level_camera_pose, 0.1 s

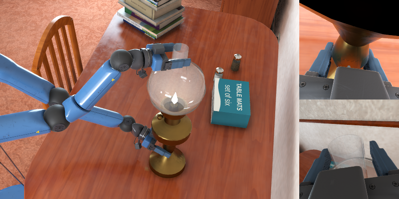R 152 913 1123, 94 11 32, 32 0 -95, 78. L 153 1448 1119, 88 30 -37, -39 0 -92, 61. Camera 2389, 3 71 70, 100 -4 0
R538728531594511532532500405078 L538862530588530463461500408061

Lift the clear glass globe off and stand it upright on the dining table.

R538728531594511532532500405053 L538862529588530463461500408051
